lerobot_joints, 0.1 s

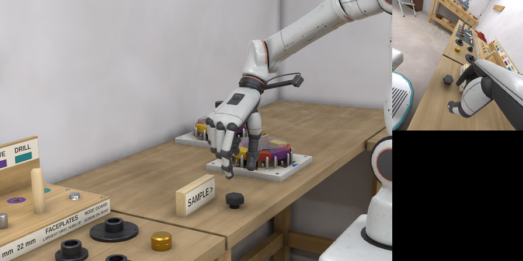R joints 15 -3 121 15 84 -133, 444 32 79, -4 0 -100, 20 98 -1, 36, tips 21 26 177, 22 106 178, 9 62 105, -14 57 94, -30 56 84. Torso joints 398. Base. Camera -227 1308 503, 52 -83 -22, -85 -53 -1
{"j1.pos": 14.8, "j2.pos": -2.8, "j3.pos": 121.5, "j4.pos": 14.6, "j5.pos": 83.6, "j6.pos": -132.8, "grip.pos": 27, "thumb_x.pos": 21.3, "thumb_y.pos": 26.2, "thumb_z.pos": 176.6, "index_x.pos": 21.6, "index_y.pos": 105.9, "index_z.pos": 178.1, "middle_x.pos": 8.5, "middle_y.pos": 61.8, "middle_z.pos": 105.2, "ring_x.pos": -13.8, "ring_y.pos": 57.3, "ring_z.pos": 94.0, "little_x.pos": -30.0, "little_y.pos": 55.5, "little_z.pos": 84.3, "t1.pos": 398.1, "forward.pos": 0.0, "left.pos": 0.0, "turn_left.pos": 0.0}

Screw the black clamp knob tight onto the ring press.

{"j1.pos": 7.3, "j2.pos": -2.0, "j3.pos": 122.5, "j4.pos": 14.2, "j5.pos": 84.3, "j6.pos": -139.4, "grip.pos": 22, "thumb_x.pos": 21.3, "thumb_y.pos": 27.2, "thumb_z.pos": 176.6, "index_x.pos": 21.6, "index_y.pos": 103.9, "index_z.pos": 178.1, "middle_x.pos": 8.5, "middle_y.pos": 61.8, "middle_z.pos": 106.2, "ring_x.pos": -14.8, "ring_y.pos": 57.3, "ring_z.pos": 94.0, "little_x.pos": -30.0, "little_y.pos": 55.5, "little_z.pos": 85.3, "t1.pos": 398.1, "forward.pos": -0.1, "left.pos": -0.2, "turn_left.pos": 0.0}
